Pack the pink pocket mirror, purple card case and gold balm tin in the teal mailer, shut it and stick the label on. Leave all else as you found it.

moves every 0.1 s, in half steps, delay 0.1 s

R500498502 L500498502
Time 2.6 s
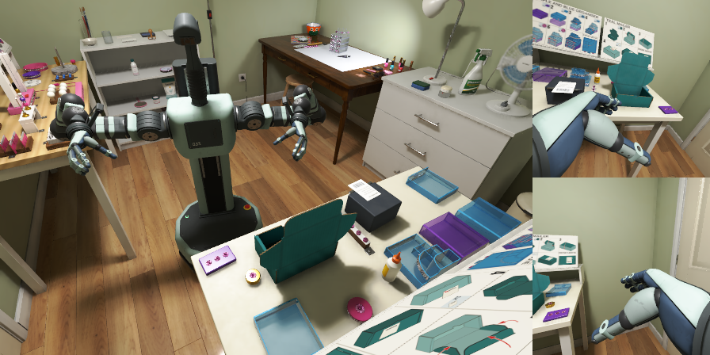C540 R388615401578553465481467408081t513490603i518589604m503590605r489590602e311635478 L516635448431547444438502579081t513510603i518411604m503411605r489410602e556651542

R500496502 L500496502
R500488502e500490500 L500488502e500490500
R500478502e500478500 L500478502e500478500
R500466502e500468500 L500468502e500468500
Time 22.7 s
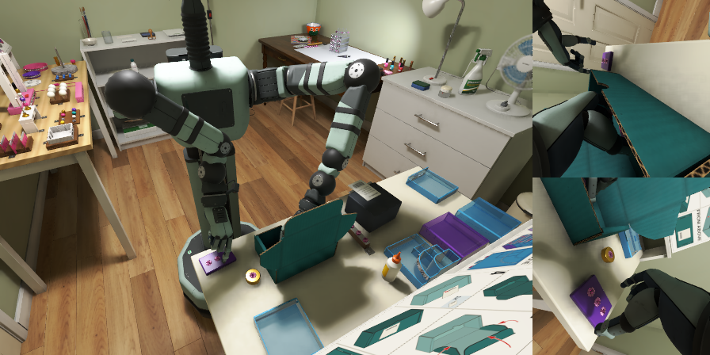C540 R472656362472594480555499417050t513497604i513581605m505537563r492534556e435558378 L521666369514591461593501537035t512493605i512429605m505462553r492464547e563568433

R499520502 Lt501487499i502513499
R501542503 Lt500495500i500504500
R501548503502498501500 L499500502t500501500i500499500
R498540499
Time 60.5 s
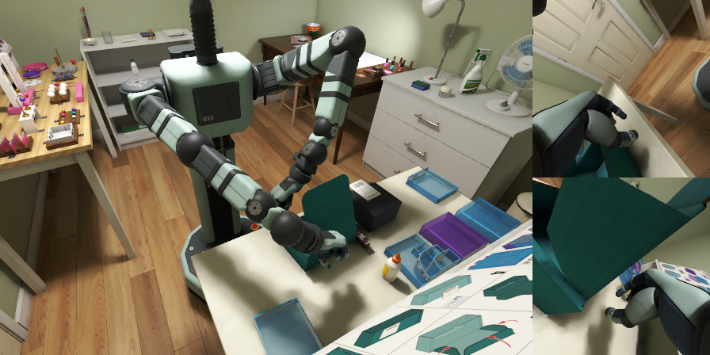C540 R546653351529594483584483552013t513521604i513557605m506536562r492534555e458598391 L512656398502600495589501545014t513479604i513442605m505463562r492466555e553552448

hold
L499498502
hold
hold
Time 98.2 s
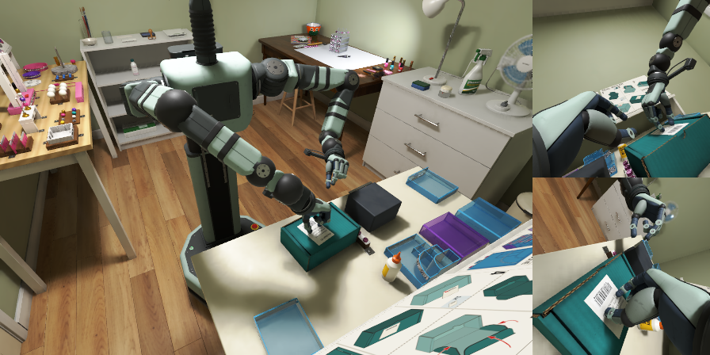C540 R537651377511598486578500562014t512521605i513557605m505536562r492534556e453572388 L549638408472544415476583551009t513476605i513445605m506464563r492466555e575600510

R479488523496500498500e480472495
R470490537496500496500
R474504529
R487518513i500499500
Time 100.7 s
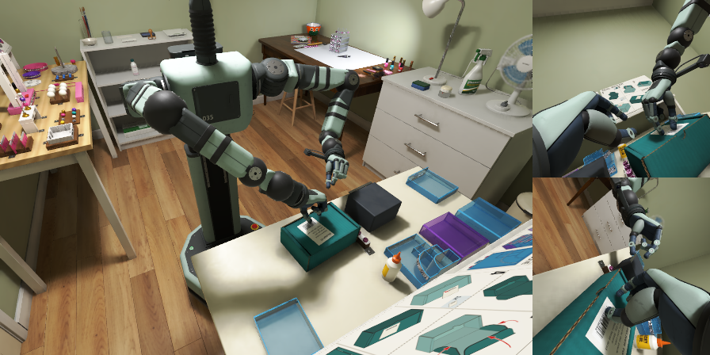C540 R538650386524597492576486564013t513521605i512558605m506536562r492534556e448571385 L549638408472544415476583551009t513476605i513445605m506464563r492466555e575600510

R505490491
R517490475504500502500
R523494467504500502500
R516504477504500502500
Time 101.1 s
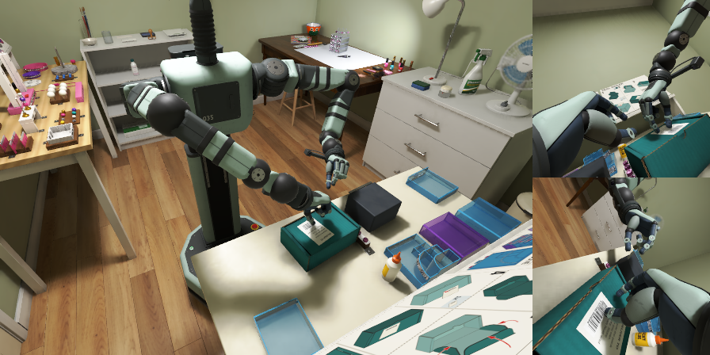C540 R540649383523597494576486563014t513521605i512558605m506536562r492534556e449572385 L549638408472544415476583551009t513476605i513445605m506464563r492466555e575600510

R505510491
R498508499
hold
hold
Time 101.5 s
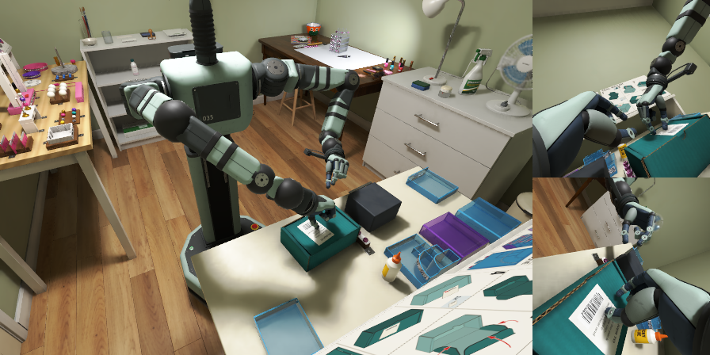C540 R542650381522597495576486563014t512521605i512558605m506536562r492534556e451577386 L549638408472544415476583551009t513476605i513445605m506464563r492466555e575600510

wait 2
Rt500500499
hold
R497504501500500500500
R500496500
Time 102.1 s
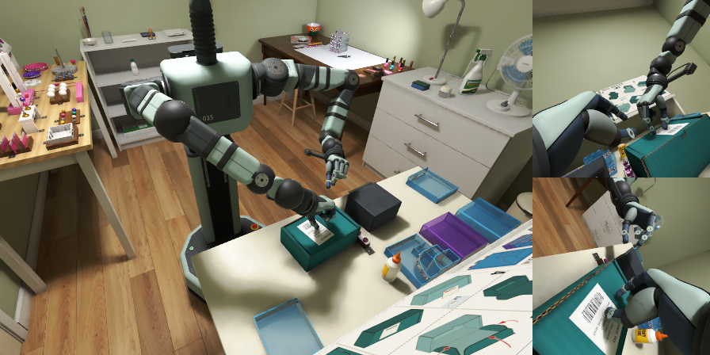C540 R542650381522597495576486563013t513521604i512558605m506536562r492534556e452577386 L549638408472544415476583551009t513476605i513445605m506464563r492466555e575600510

R504490493502500501500t500499501
R515488479504500502500
R523494469504500502500
R518504478t500501500
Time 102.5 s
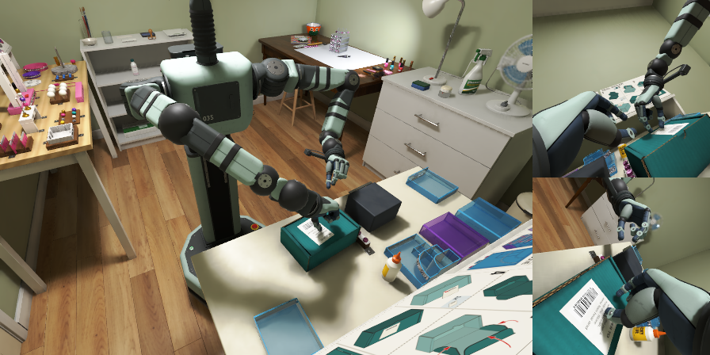C540 R545649377521598497576486563014t513520605i512558605m506536562r492534556e455582388 L549638408472544415476583551009t513476605i513445605m506464563r492466555e575600510

R505510491t500501500
R496508500500500500500
hold
Rt500499500
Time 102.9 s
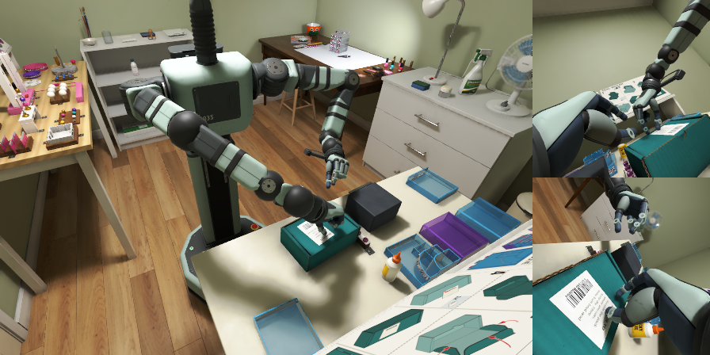C540 R546650375520598497577486563012t512522604i512558605m506536562r492534556e456584389 L549638408472544415476583551009t513476605i513445605m506464563r492466555e575600510

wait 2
Rt500498501
hold
Rt500497501
R496500503t501495500i500502500 L501496503t500501500i500499500
R496480503t501490500i500505500 L509488513t500505500i500495500
R490456502t501485500i500508500 L517478529t500508500i500492500
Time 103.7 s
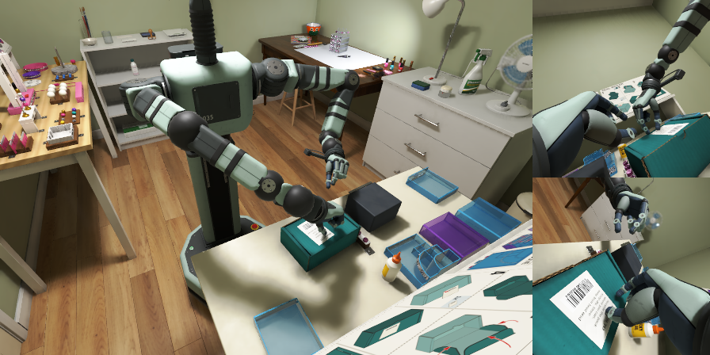C540 R546650375520598497577486563013t512522604i512558605m506536562r492534556e457584389 L549638408472544415476583551009t513476605i513445605m506464563r492466555e575600510

R469446500t500487500i500510500 L526468542t500511500i500490500
R441452501t499490500i500511500 L527464548t500511500i500489500
R415462500t499493500i500510500 L524466541t500512500i500489500
R400470499t500496500 L518474531t500510500i500490500
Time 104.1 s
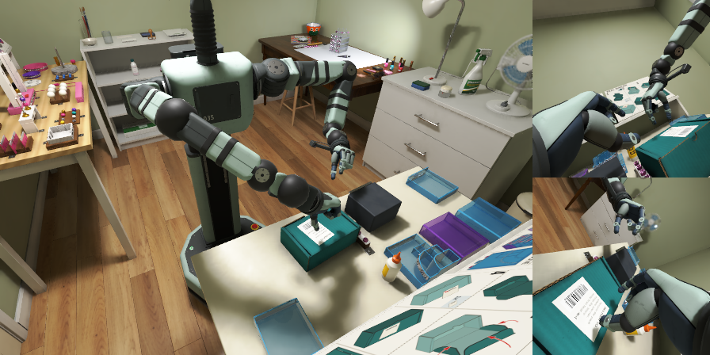C540 R541641375520598497576486563034t513507605i512569605m505536562r492534556e450574386 L555632415472544415476583551025t513487605i513434606m506464563r492466555e572594520

R394472498e410442474 L510486516
R394474498 L504494506
R396474497
R400474499502500501500
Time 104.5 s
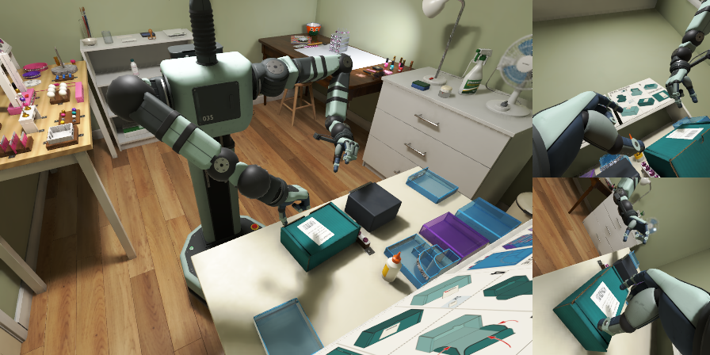C540 R517635374520598496577486563041t513503604i512575605m505536562r492534556e427558380 L558629419472545415476583551040t513496605i513425606m506464563r492466555e569590525

R417478500
R435484501
R464492500
R487496500
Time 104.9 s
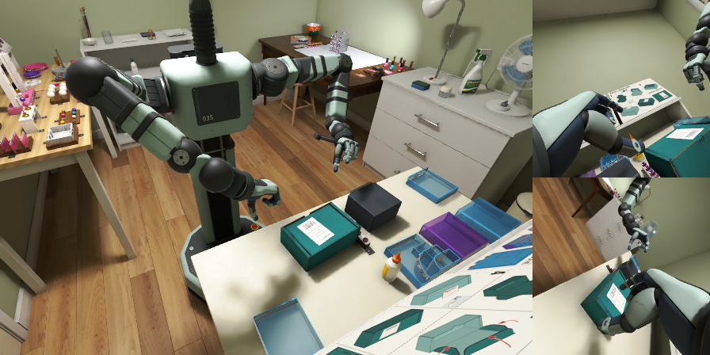C540 R502631373520598496577487563041t513503604i512576605m505536562r492534556e416552381 L557629420472544415476583551040t513497605i513425606m506464563r492466555e570590525

hold
hold
hold
R496500503501500498500
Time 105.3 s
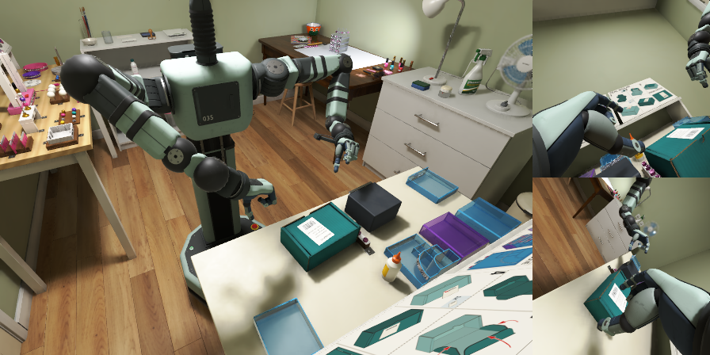C540 R501631373520598497577487563041t513503604i512576605m505536562r492534556e416552381 L558629419472544415476583551040t513497605i513425606m506464563r492466555e570590525

hold
hold
R497498501
hold
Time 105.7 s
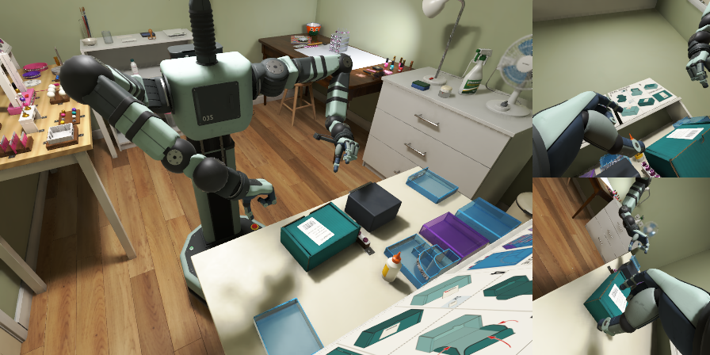C540 R501631373520598497577486563041t513503604i512576605m505536562r492534556e415552381 L558629420472544415476583551040t513497605i513425606m506464563r492466555e570590525

hold
hold
hold
hold
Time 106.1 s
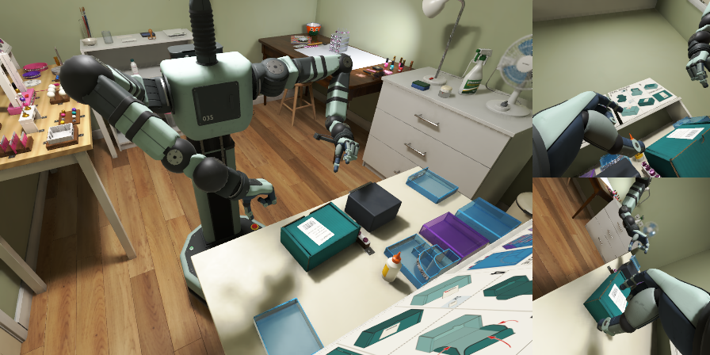C540 R501631373520598497577486563041t513503604i512576605m505536562r492534556e415552381 L558629420472544415476583551040t513497605i513425606m506464563r492466555e570590525

hold
hold
hold
hold
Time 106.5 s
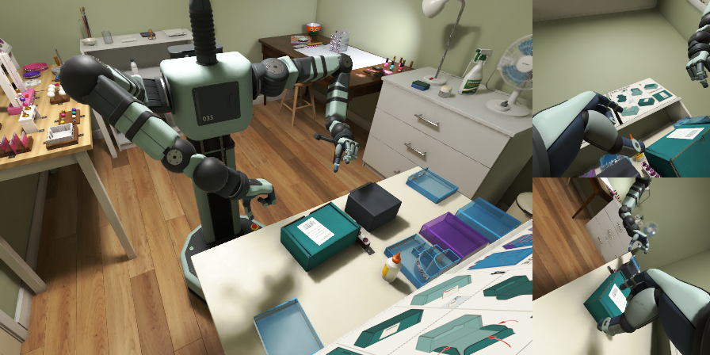C540 R501631373520598497577486563041t513503604i512576605m505536562r492534556e415552381 L558629420472544415476583551040t513497605i513425606m506464563r492466555e570590525

done
